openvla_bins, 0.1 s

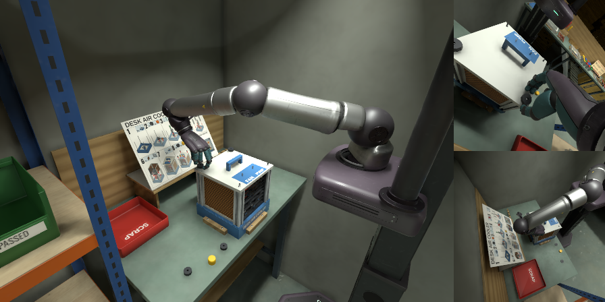R -104 50 955, -2 89 46, 83 27 -49, 35, tips 16 22 125, 24 71 125, 6 72 125, -10 41 66, -21 39 59. Base. Camera 735, 1 -89 -46

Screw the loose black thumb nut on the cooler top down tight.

128 128 128 128 91 109 93 128 128 128 128 128 128 128 128 128 128 128 128 128 128 128 128 128 128
